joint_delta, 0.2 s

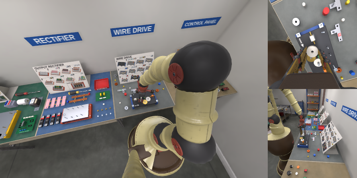R joints -5 -8 36 124 1 27 -65, 369 31 956, 0 0 -100, 94 -35 0, 43. Torso joints 254. Base. Camera 40 177 1730, 50 -12 -86, -23 -97 0

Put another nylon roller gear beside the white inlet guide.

R500506505498500492500491 B500500500
